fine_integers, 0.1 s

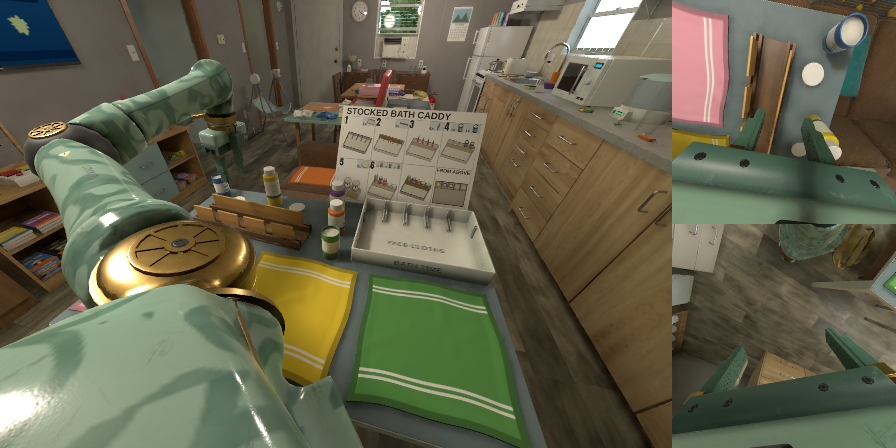R 400 -286 238, 0 0 -100, 0 100 0, 110. L 173 731 147, -5 7 -100, 73 68 1, 51. Base. Head 62 38. Camera 142 77 432, 37 70 -61, 88 -47 0
40017,-28594,23849,10,-31401,6,11000,17259,73070,14732,-12226,-28098,-699,5097,0,0,0,10837,6616

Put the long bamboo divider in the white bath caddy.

40021,-28611,23839,8,-31407,5,11000,16876,72509,12492,-12225,-28095,-695,3797,9,-5,-4,10827,6617
